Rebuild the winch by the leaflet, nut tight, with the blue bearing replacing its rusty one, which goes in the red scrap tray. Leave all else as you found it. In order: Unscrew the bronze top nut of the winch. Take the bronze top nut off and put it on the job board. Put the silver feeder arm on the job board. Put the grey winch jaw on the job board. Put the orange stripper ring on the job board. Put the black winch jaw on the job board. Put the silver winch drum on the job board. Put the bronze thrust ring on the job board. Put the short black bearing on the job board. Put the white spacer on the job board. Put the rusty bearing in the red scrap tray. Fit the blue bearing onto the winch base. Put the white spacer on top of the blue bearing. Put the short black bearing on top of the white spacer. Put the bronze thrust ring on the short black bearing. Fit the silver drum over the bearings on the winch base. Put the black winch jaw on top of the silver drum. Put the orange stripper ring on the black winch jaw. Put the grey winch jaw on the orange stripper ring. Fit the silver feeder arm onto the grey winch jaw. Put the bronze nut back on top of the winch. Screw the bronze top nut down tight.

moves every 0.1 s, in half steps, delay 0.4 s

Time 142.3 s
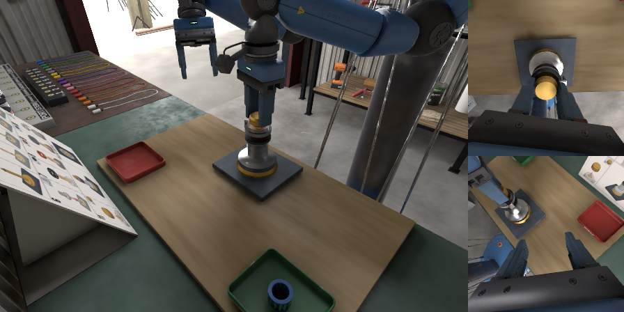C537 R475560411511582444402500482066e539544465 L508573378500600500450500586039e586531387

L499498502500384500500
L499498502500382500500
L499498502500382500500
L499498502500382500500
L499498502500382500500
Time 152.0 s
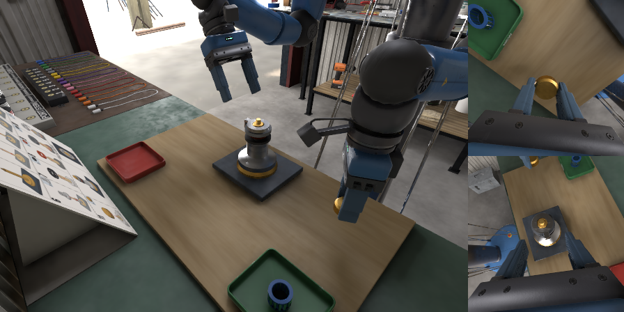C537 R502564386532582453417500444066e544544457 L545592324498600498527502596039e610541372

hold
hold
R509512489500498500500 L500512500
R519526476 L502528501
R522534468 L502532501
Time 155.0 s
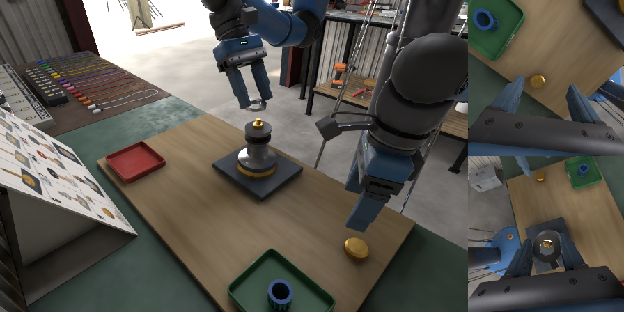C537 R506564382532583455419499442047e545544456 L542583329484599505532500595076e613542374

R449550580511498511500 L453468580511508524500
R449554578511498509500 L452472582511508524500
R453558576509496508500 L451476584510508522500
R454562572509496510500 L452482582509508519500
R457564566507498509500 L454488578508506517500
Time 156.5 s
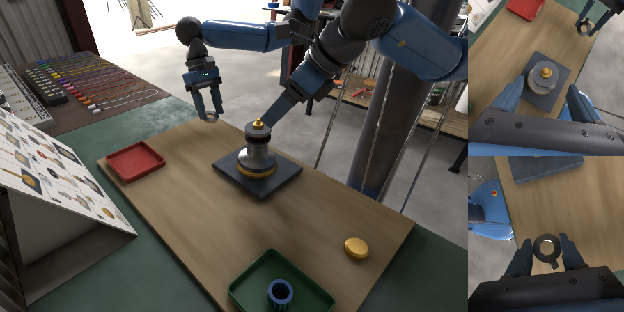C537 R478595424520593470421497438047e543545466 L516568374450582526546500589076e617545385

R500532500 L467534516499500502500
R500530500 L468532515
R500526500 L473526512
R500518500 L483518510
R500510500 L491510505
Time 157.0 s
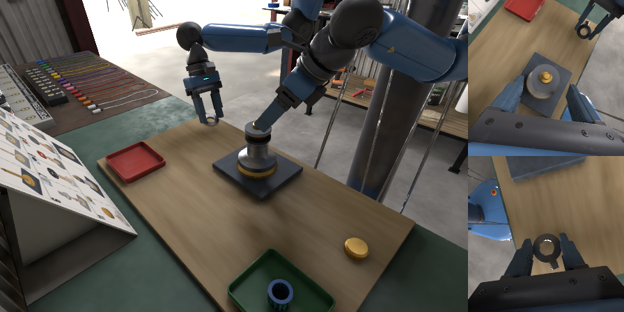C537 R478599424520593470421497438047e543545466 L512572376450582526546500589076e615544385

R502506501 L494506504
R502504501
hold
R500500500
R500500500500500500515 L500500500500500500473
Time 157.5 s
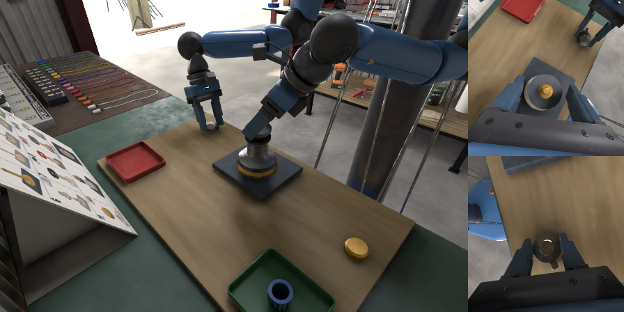C537 R478605424520593470421497438047e543545466 L506577379449582526546500589076e612544386

hold
hold
hold
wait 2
R500496500 L500496500
R500484500 L500484500
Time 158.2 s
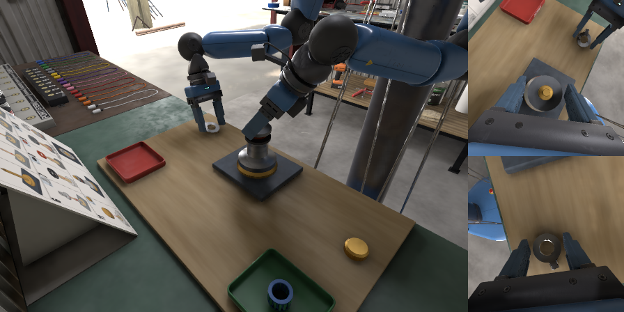C537 R478605424520593469421497438062e543545466 L506578379449582526546500589062e612544386

R501466498498500499494 L500470500
R504444495497504497500 L500456500
R509428489495508496500 L503448499
R517424475493510495500 L511454494
R527426462492510492500 L523472486
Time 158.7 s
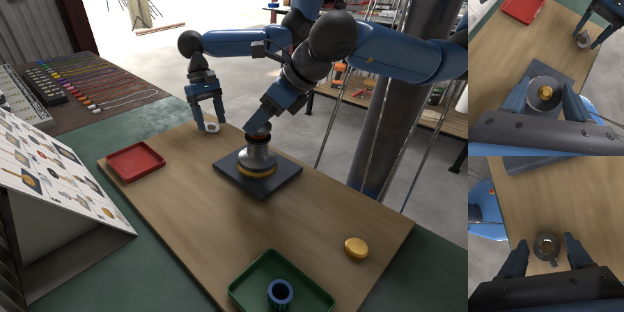C537 R478603424520593469421497438062e543545466 L506575379449582526546500589058e612543385

R537434448492510492500 L543502475
R542442442491512492500 L559528462
R545450434491514492500 L568548457
R546458433491512492500 L567556459
R549466432491512492500 L567562461
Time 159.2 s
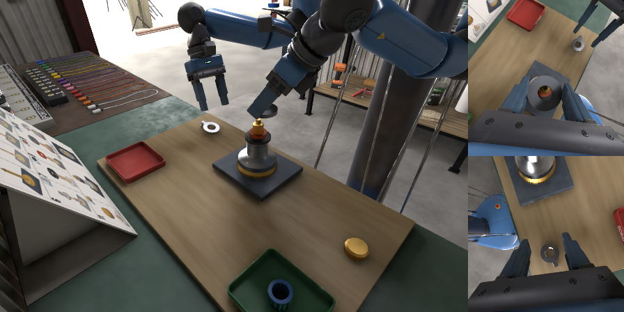C537 R484582416522590462416497446056e545545465 L511566376449582526546501589058e613544385

R549470432490512493500 L562568461
R547478431490510493500 L558572466
R545486434492508494500 L552572470
R537494448494506498500 L538560477
R524498464496504498500 L521544485
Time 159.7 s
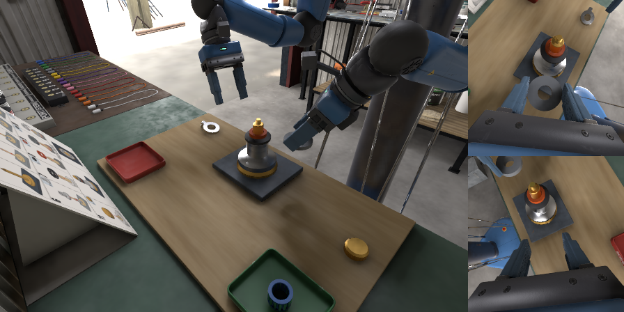C537 R495572400522585453410499456056e549546464 L528580365449582526546500589058e626547387

R512500481 L509524493
L503506499
hold
hold
R505514487 L500514500
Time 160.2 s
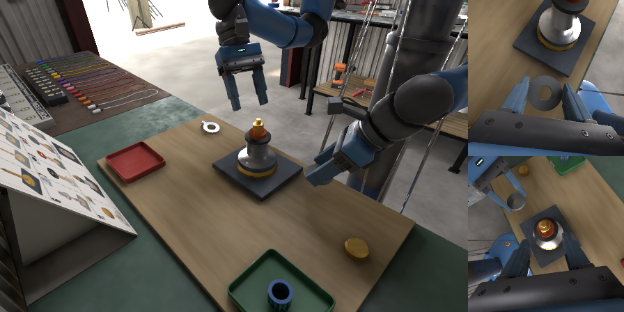C537 R505569386522582447408500461056e552546463 L538596359449582526546500589058e633548390

R512528472 L500528500
R515534465 L500532500
R515532465 L500530500
R511526474 L500526500
R507518483 L500518500
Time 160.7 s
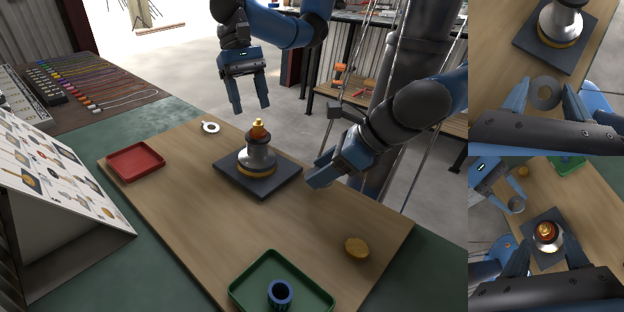C537 R506573383522582447408500461056e553546462 L538599359449582526546500589058e633548390

R505510489 L502512501
R503506493 L502508501
hold
hold
R500500500500500500473 L500500500503500499515
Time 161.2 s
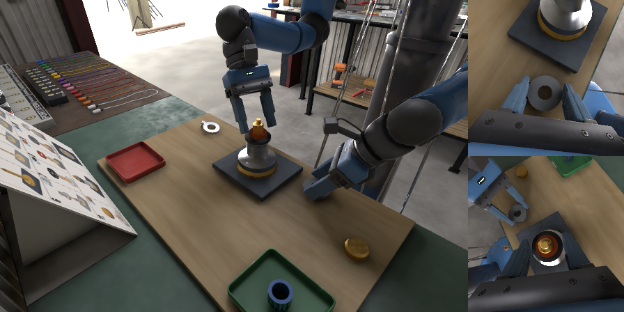C537 R509579376522582447408500461056e553546461 L538605359449582526546501589058e633548390

hold
L500500500500500500500
hold
hold
hold
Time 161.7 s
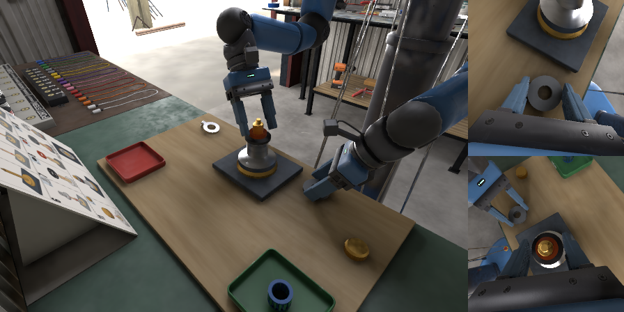C537 R509580375522582447408500461047e553546461 L538606359449582527546499589058e633547389

R500496500 L500498500
R500482500 L500488500
R500464500 L500476500500500500504
R500446500 L500462500
R500438500 L497448501
R496450509 L494438504
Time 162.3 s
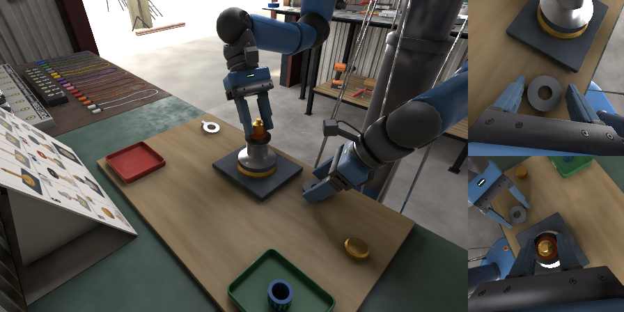C537 R509579376522582447408500461038e553546461 L538606359449582527546500589073e633548389

R491470522 L488434508
R479502543 L479436513
R471530564 L472438521
R466548570 L466444525
R468558571 L460450528
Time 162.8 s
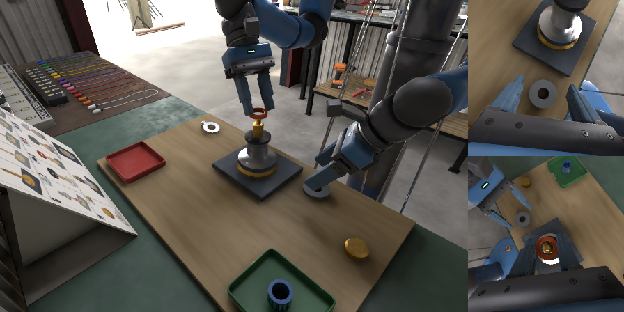C537 R509566376522582447408500461038e551546459 L538594359449582526546500589077e633548390

R468564569 L454456531
R470568565 L452462532
R471570559 L453472530
R475570553 L455482529
R484560539 L464492524
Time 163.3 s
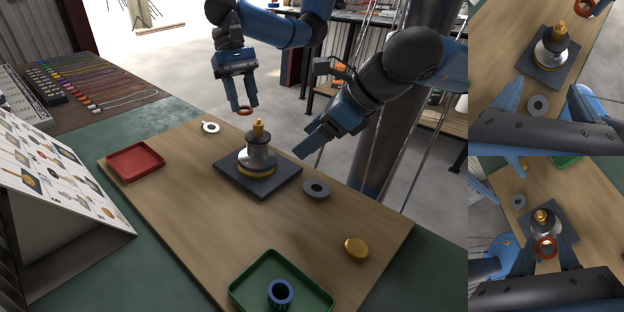C537 R501574392523582447408500461038e553547465 L530578365449582526546500589077e628547387

R490544524 L477500518
R495522511 L490500509
R498506504
hold
hold
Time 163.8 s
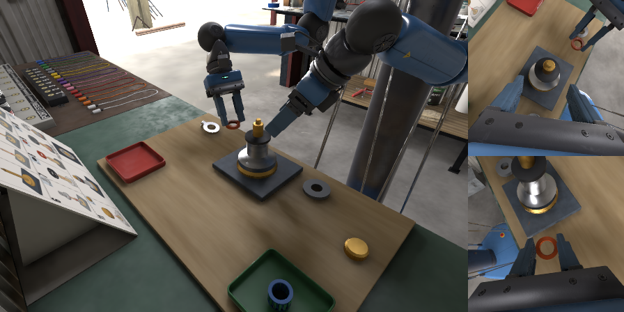C537 R494594408523582447408500461038e555547469 L517572373449582526546500589077e618545386

hold
hold
R500514500 L486514507
R500528500 L473528512
R500534500 L467534516
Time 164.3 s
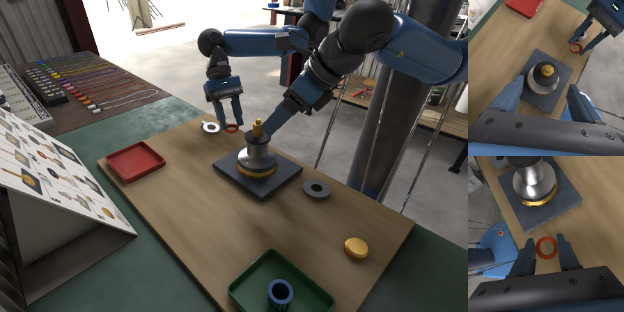C537 R494596409522582447408500461038e555547469 L516572374449582527546500589077e618545386

R500532500 L467534516
R500524500 L475526513
R500516500 L483516510
R502512501 L489510506
R502508501 L494506504
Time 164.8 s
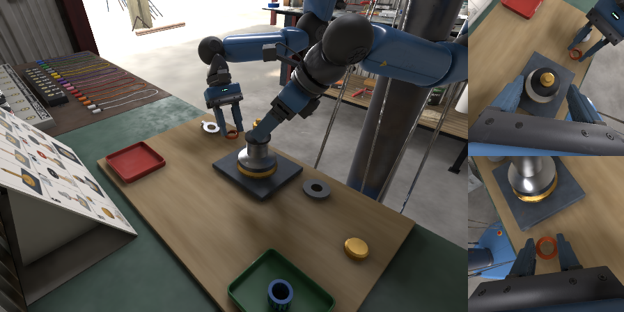C537 R494602409522582447408500461038e555547468 L510578377449582527546500589077e615544386

L497504501
hold
R500500500
R500500500500500500514 L500498500500500500473
hold
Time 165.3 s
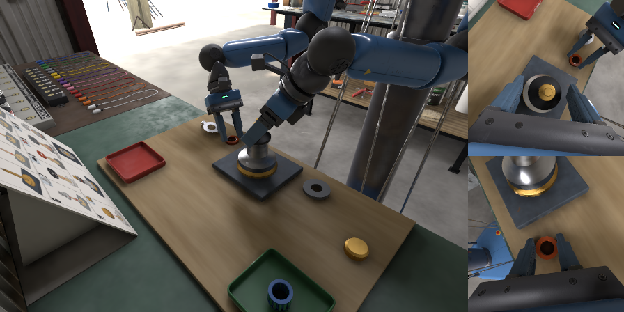C537 R494606409522582447408500461038e554547468 L506582379449582527546500589077e612544386

hold
hold
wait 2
L500496500
R500490500 L500478500
R500480500500500500520 L500454500500500500492
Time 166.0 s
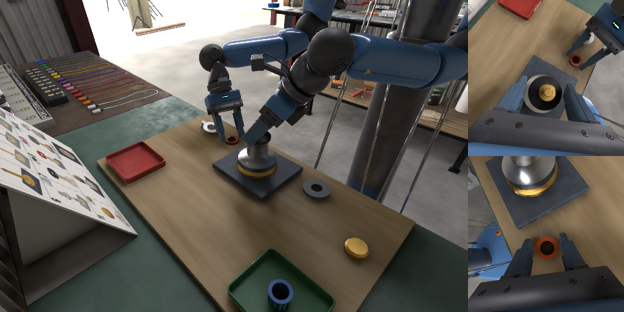C537 R494606409522582447408500461052e554547468 L506582379449582527546500589058e612544386

R503466499 L500436500
R503454497 L501430498
R504446491 L505444489
R506442485 L508468475
R512444477 L516500452500500500500
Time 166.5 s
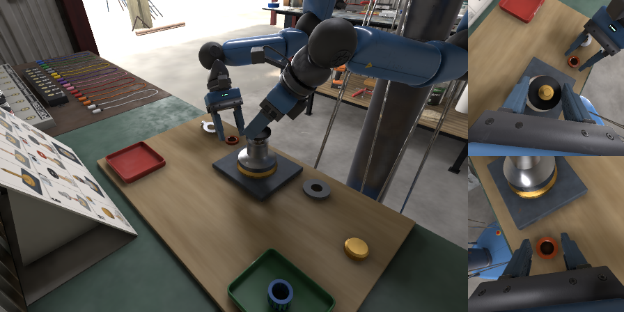C537 R493604409522582447408500461052e555547468 L506577379449582527546500589057e612543385

R516448468 L523528431
R519454460 L528548423
R521458455 L528558425
R525464452 L527564427
R525470452 L525566430
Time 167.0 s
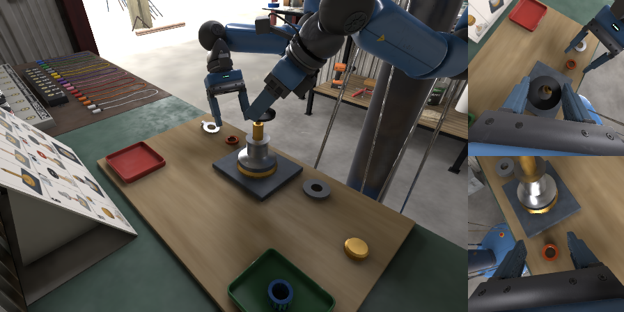C537 R495590406522582447408500461072e556547468 L508566373449582526546500589057e610543383

R524480454 L523570436
R522488457 L521570441
R516496468 L514558458
R511500479 L508542475
R507502490 L505524489
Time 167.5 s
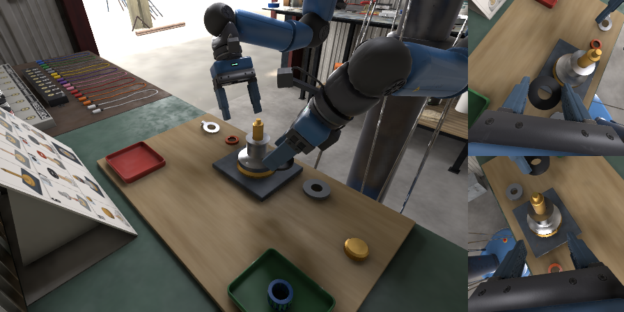C537 R501579393522582448408500461072e555547466 L515582353449582527546500589057e613543378

hold
hold
hold
R505512487 L500514500
R510528472 L500528500
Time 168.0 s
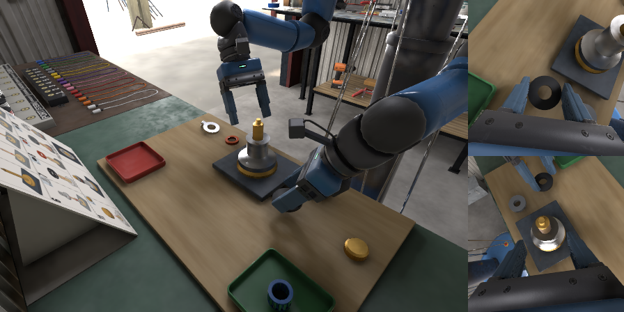C537 R505578385522582447408500461072e554547464 L519596342449582527546500589057e613542374

R515534465 L500532500
R515532465 L500530500
R512526472 L502526501
R508518482 L502518501
R507510490 L500510500
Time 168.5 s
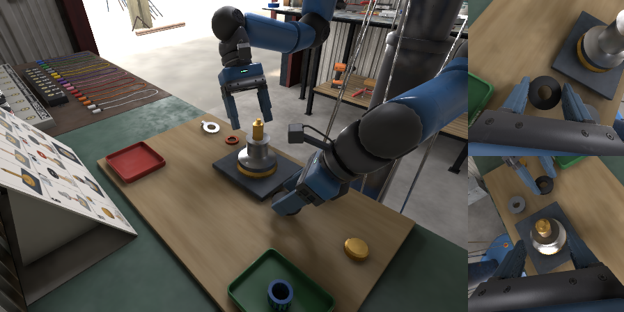C537 R506581383522582447408500461072e554547463 L519599343449582526546500589057e613542374

R504506495 L500506500
R502504496 L500504500
hold
hold
R500498500500500500473 L500500500500500500516
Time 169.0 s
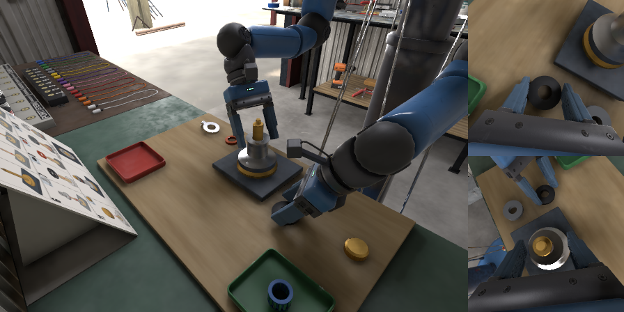C537 R509587376522582447408500461072e554546462 L519606343449582526546500589057e612542374

hold
hold
hold
hold
hold
R499496502 L500498500
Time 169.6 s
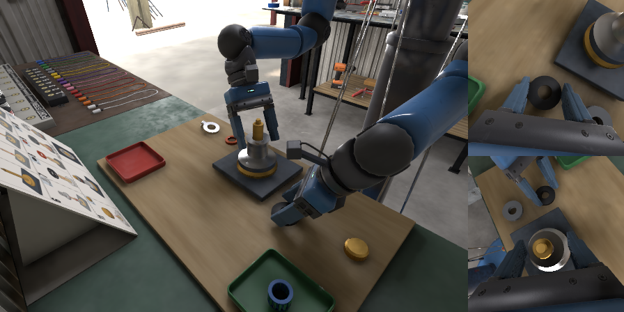C537 R509588375522582447408500461071e554546462 L519606343449582527546500589057e612542374

R499478502 L500492500
R500454500 L500484500
R500434500 L502472501
R500424500 L501460503
R500418500 L501452507
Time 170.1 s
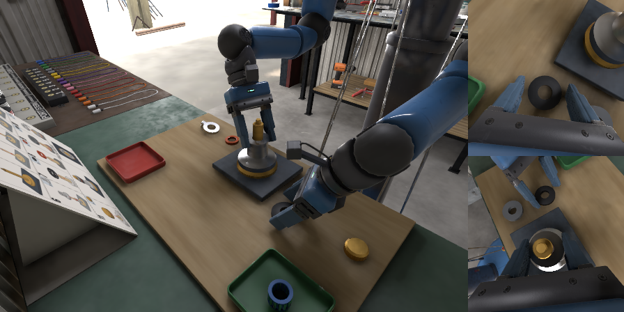C537 R509587376522582447408500461054e554546462 L519606342449582526546500589073e612542374

R502420501 L500448511500500500481
R500422500 L499448517
R497424501 L498448525
R489436506 L497452532
R475454513 L497456538
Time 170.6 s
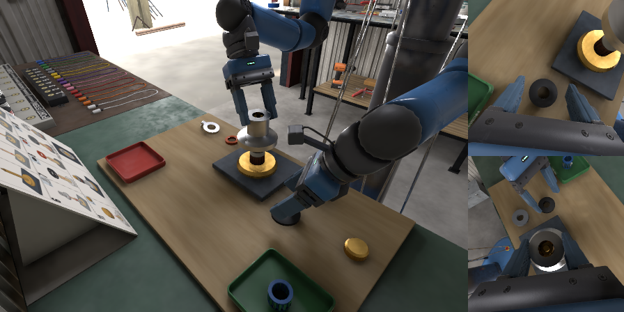C537 R509569376522582447408500461054e551546459 L519596343449582526546500589073e613542375

R449490524 L496462544
R427522534 L496466546
R416544538 L494470550
R417556536 L495474552
R422564536 L495478552
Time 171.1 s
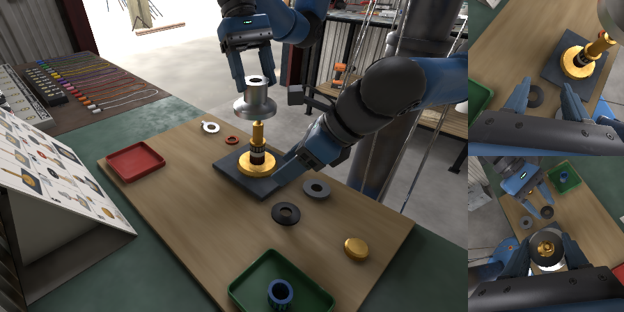C537 R507553377522582447408500461054e545544455 L518584350449582526546500589054e615543378

R427568534 L498480551
R435574531 L499488548
R441574527 L497494542
R458564521 L496498531
R475548513 L498502521
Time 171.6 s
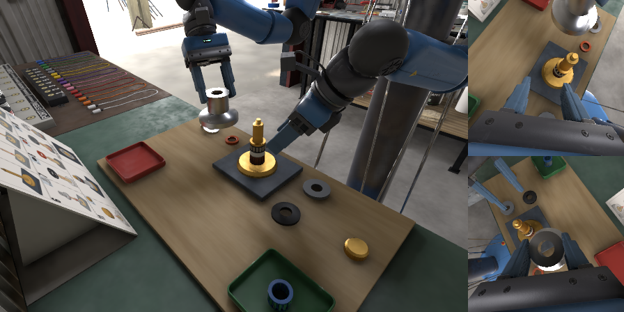C537 R483568387523582447408500461054e536541456 L516576365449582526546500589054e618545384

R489528506 L502502512
hold
R502496501
hold
hold
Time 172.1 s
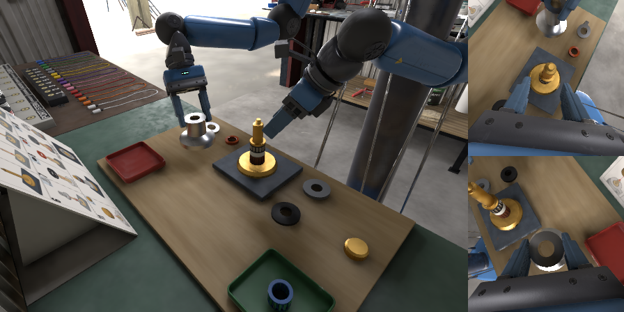C537 R471585393523582447408500461054e531540457 L516575374449582526546500589054e619545386

hold
R500508500 L489512506
R500518500 L476524511
R500524500 L470530515
R500526500 L467530516
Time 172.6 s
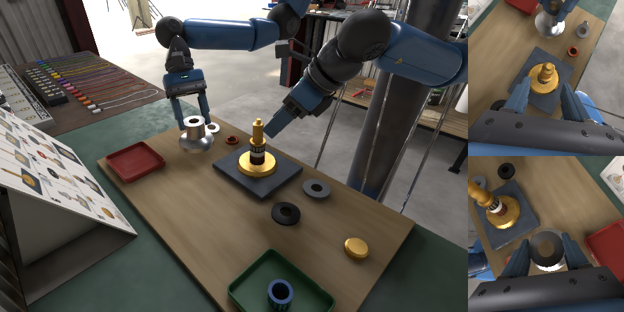C537 R471585393522582447408500461054e531540457 L516575374449582526546500589054e619545386

R499524502498500499500 L475526513
R501518503 L483518508
R502510501 L489510506
R502506501 L494506504
R502504501 L498504504
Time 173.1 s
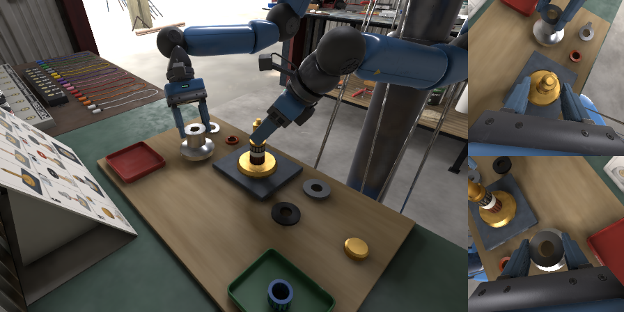C537 R471592393522582447408500461054e531539457 L509582377449582527546500589054e615544386

R500504500 L499502502
L499502502
hold
hold
R499502502500500500514 L500498500500500500473
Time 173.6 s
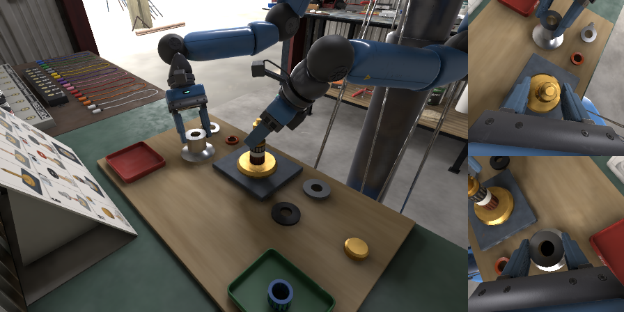C537 R471595393523581447408500461054e530539457 L506585379449582526546500589054e613544386

hold
hold
hold
hold
hold
R502498501 L499496502
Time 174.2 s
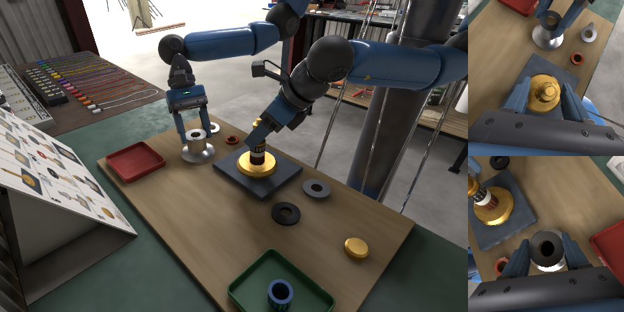C537 R471595392523581446408500461054e530539457 L506585379449582526546500589054e613544386

R502490501 L499472502
R502480501 L498442499500500500491
R500470500 L498422499
R502462501 L500416500
R508460497 L512434492
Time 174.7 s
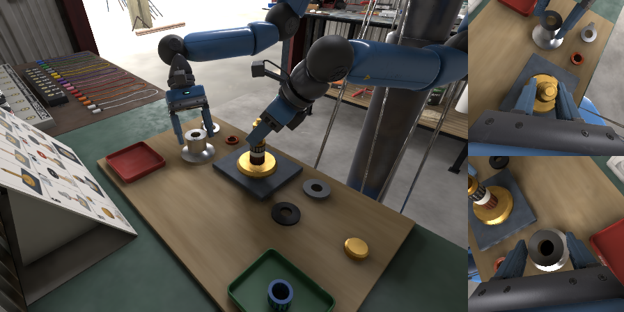C537 R471595393523581447408500461068e530539457 L506585379449582526546500589035e613544386

R519464495500500500485 L528464481500500500500
R534468493 L548496464
R548472490 L567518450
R555476489 L576532443
R557480487 L578542444
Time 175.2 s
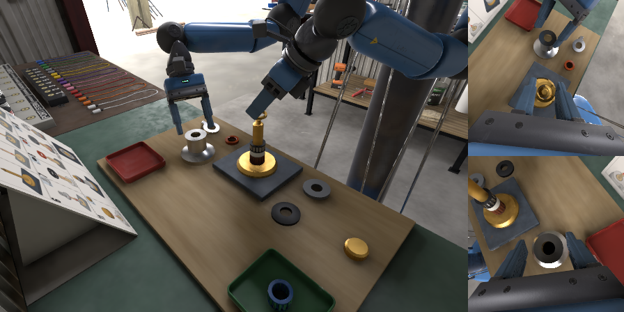C537 R471587393522582447408500461068e531540457 L507567378449582526546500589034e610543385

R559484488 L575546445
R559488488 L573550446
R557492487 L570554447
R557494487 L568556448
R553496488 L564560451
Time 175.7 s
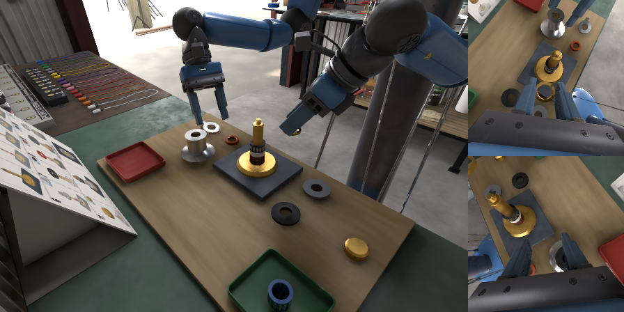C537 R484580390522582447408499461053e541543459 L525572365449582526546500589034e623546385

R545500491 L560562456
R534502493 L546554468
R522504494 L528542479
R512502498 L513522490
L503506497
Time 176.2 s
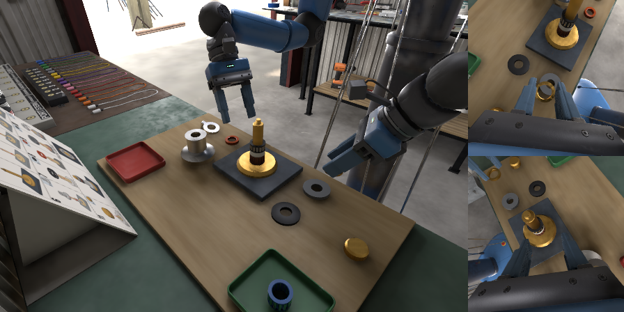C537 R500578387522582447408500461053e551546463 L544587350449582526546500589034e633547388

hold
hold
R505514487 L500514500
R512528472 L500528500
R515534465 L500534500
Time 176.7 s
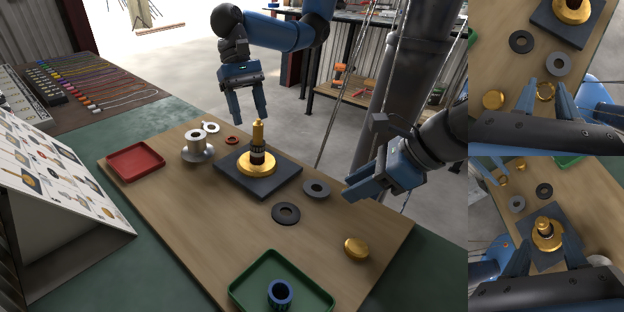C537 R505578385522582447408500461053e554547464 L551596345449582526546500589034e635548389

R515534465502500501500 L501532498
R511528474 L500524500
R507518483 L500518500
R505510489 L500512500
R503506493 L500506500
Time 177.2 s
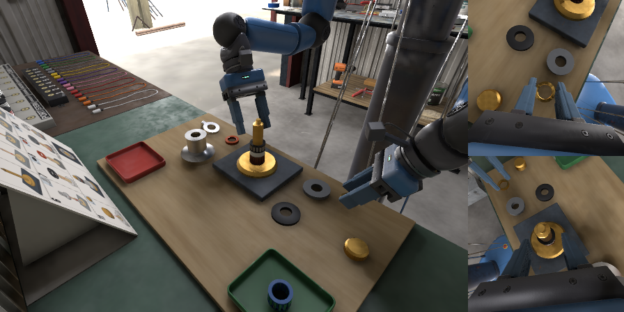C537 R507583380523582447408500461053e554547463 L551601345449582526546500589034e635548389

R502502496 L500504500
hold
hold
R500500500500500500473 L500500500500500500515
hold
